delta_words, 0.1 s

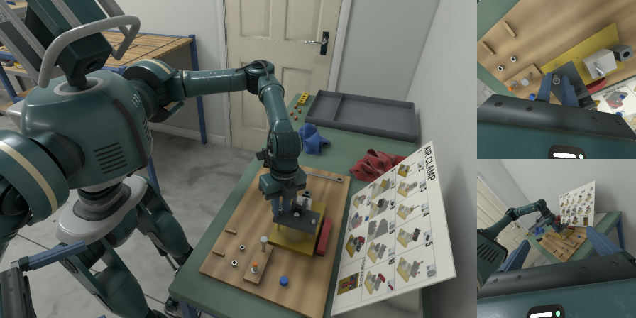R -236 393 231, 84 7 53, 49 30 -82, 110. L 96 575 542, 0 100 0, 93 0 37, 19. Base. Camera 1542, -2 60 80, 100 3 0

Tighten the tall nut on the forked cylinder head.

R right 0 L left 1 away 1 ccw 11 B500500500
